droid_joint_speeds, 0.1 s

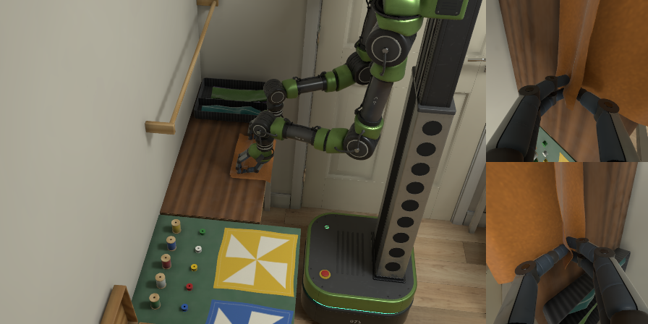R joints -22 -2 90 1 -90 21, 497 -86 29, 60 0 -80, 80 0 60, 0, tips 0 -7 144, 12 5 147, -12 5 147. L joints -17 -1 89 1 -90 17, 515 114 30, 60 0 -80, -80 0 -60, 0, tips 0 7 145, 12 -5 147, -12 -5 146. Torso joints 717. Base. Camera 297 1669 1506, 10 -73 -68, -99 -14 0

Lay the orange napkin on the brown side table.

[0.00, -0.02, 0.06, 0.00, -0.04, 0.00, 0.68, 0.000, -0.042, 0.001, 0.000, 0.048, -0.002, 0.000, 0.054, -0.002, -0.01, -0.01, 0.06, 0.00, -0.05, 0.01, 0.70, 0.000, 0.041, -0.005, 0.000, -0.068, -0.002, 0.000, -0.067, -0.004, 0.000, 0.000, 0.000, 0.00]
